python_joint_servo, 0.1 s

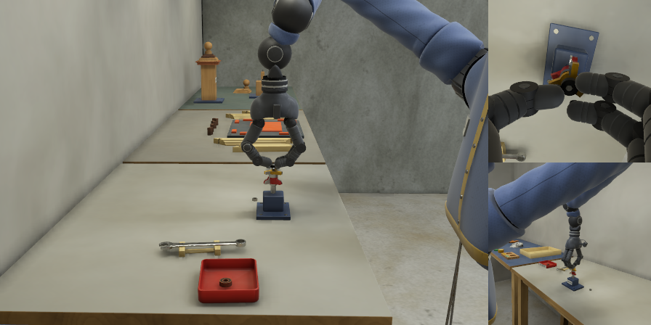R joints 129 27 -115 127 -65 24 -6, 577 -67 118, 0 -1 -100, -97 -23 0, 6, tips 0 -17 159, 15 15 160, -15 8 158. Torso joints 562. Base. Camera 447 1229 440, 15 -96 -23, -99 -15 -1
arm.servo_j([2.255, 0.475, -2.005, 2.220, -1.139, 0.421, -0.104])
arm.gripper.move(0.006)
arm.move_thumb(0.000, -0.017, 0.159)
arm.move_index(0.015, 0.015, 0.160)
arm.move_middle(-0.015, 0.008, 0.158)
torso.move(0.562)
base.move(0.000, 0.000, 0.000)

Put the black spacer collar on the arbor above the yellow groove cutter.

arm.servo_j([2.247, 0.471, -2.016, 2.222, -1.129, 0.406, -0.101])
arm.gripper.move(0.000)
arm.move_thumb(0.000, -0.013, 0.156)
arm.move_index(0.015, 0.010, 0.158)
arm.move_middle(-0.015, 0.009, 0.159)
